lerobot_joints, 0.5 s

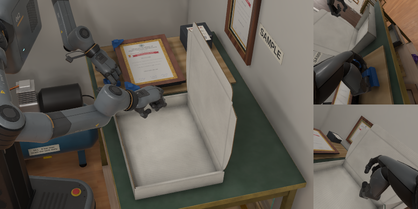R joints 45 76 -78 118 -7 -15 81, 546 -109 1032, 30 25 -92, 70 61 38, 14, tips 18 25 107, 26 67 109, 6 44 74, -13 41 67. L joints -9 77 -59 126 -37 -34 64, 344 213 872, 29 20 -94, -74 67 -9, 8, tips 17 -28 108, 25 -61 109, 6 -44 75, -13 -40 66. Torso joints 779. Camera 652 -1254 2077, -7 74 -67, 100 9 0
{"right_j1.pos": 45.0, "right_j2.pos": 76.4, "right_j3.pos": -77.5, "right_j4.pos": 118.2, "right_j5.pos": -6.8, "right_j6.pos": -14.5, "right_j7.pos": 80.9, "right_grip.pos": 15, "right_thumb_x.pos": 17.5, "right_thumb_y.pos": 25.1, "right_thumb_z.pos": 107.2, "right_index_x.pos": 25.8, "right_index_y.pos": 67.4, "right_index_z.pos": 108.7, "right_middle_x.pos": 5.6, "right_middle_y.pos": 44.0, "right_middle_z.pos": 74.4, "right_ring_x.pos": -13.1, "right_ring_y.pos": 40.6, "right_ring_z.pos": 66.9, "left_j1.pos": -9.3, "left_j2.pos": 76.5, "left_j3.pos": -59.2, "left_j4.pos": 126.4, "left_j5.pos": -36.6, "left_j6.pos": -33.7, "left_j7.pos": 64.2, "left_grip.pos": 9, "left_thumb_x.pos": 16.9, "left_thumb_y.pos": -27.7, "left_thumb_z.pos": 107.7, "left_index_x.pos": 25.2, "left_index_y.pos": -60.8, "left_index_z.pos": 109.3, "left_middle_x.pos": 5.6, "left_middle_y.pos": -43.9, "left_middle_z.pos": 74.8, "left_ring_x.pos": -13.1, "left_ring_y.pos": -40.4, "left_ring_z.pos": 66.5, "t1.pos": 779.4}

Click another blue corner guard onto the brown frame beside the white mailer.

{"right_j1.pos": 45.0, "right_j2.pos": 76.4, "right_j3.pos": -77.5, "right_j4.pos": 118.1, "right_j5.pos": -6.8, "right_j6.pos": -14.5, "right_j7.pos": 80.9, "right_grip.pos": 16, "right_thumb_x.pos": 17.4, "right_thumb_y.pos": 24.9, "right_thumb_z.pos": 107.2, "right_index_x.pos": 25.9, "right_index_y.pos": 66.9, "right_index_z.pos": 108.8, "right_middle_x.pos": 5.6, "right_middle_y.pos": 44.0, "right_middle_z.pos": 75.2, "right_ring_x.pos": -13.0, "right_ring_y.pos": 40.6, "right_ring_z.pos": 67.0, "left_j1.pos": -9.2, "left_j2.pos": 79.1, "left_j3.pos": -58.4, "left_j4.pos": 129.7, "left_j5.pos": -34.5, "left_j6.pos": -35.0, "left_j7.pos": 63.7, "left_grip.pos": 0, "left_thumb_x.pos": 18.2, "left_thumb_y.pos": -37.8, "left_thumb_z.pos": 103.8, "left_index_x.pos": 24.2, "left_index_y.pos": -51.9, "left_index_z.pos": 104.4, "left_middle_x.pos": 5.6, "left_middle_y.pos": -44.0, "left_middle_z.pos": 69.7, "left_ring_x.pos": -13.2, "left_ring_y.pos": -40.5, "left_ring_z.pos": 61.4, "t1.pos": 779.4}
